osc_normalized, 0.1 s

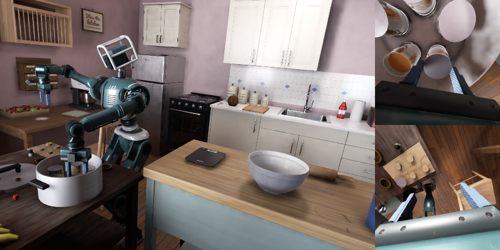R 398 -299 286, -1 0 -100, 0 -100 0, 100. L 528 462 112, 0 0 -100, -68 74 0, 60. Base. Camera 923 1426 633, -72 -64 -27, -68 73 8

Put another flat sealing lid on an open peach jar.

[0.000, 0.000, 0.000, 0.000, 0.000, 0.000, -0.81, 0.000, -0.002, -0.003, 0.000, 0.000, 0.000, -0.27, 0.000, 0.000, 0.000]
